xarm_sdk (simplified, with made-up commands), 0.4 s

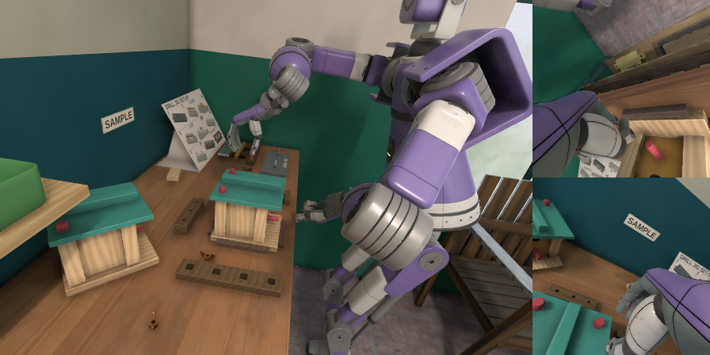R 451 39 229, 1 0 -100, 97 -26 0, 38, tips 15 20 124, 21 73 125, 4 73 125, -13 73 122. L 286 84 80, 99 -11 -13, 17 63 76, 0, tips 35 -65 102, 20 -42 64, 5 -40 63, -10 -38 59. Base. Camera 325 761 516, 6 -89 -45, -99 -13 11
right.set_servo_cartesian([450.6, 39.4, 229.4, 179.7, -0.3, 75.0])
right.set_gripper_position(333)
right.move_thumb(14.9, 20.3, 124.4)
right.move_index(21.4, 72.9, 125.1)
right.move_middle(3.5, 72.9, 125.1)
right.move_ring(-12.8, 73.4, 122.2)
left.set_servo_cartesian([286.4, 83.8, 80.2, 99.7, 39.8, 89.8])
left.set_gripper_position(0)
left.move_thumb(34.9, -65.3, 102.1)
left.move_index(20.3, -42.1, 63.6)
left.move_middle(5.3, -40.3, 63.4)
left.move_ring(-10.0, -37.6, 59.0)
base.move(0.0, 0.0, 0.0)

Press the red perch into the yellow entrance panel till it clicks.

right.set_servo_cartesian([447.0, 39.1, 232.0, 179.9, -0.2, 75.0])
right.set_gripper_position(351)
right.move_thumb(15.0, 19.9, 124.3)
right.move_index(21.4, 74.0, 125.0)
right.move_middle(3.2, 73.2, 125.6)
right.move_ring(-13.0, 74.2, 122.4)
left.set_servo_cartesian([286.4, 83.8, 79.8, 99.8, 39.8, 89.9])
left.move_thumb(34.7, -65.6, 101.8)
left.move_index(20.4, -42.0, 63.4)
left.move_middle(5.2, -40.3, 63.3)
left.move_ring(-10.0, -37.7, 58.9)
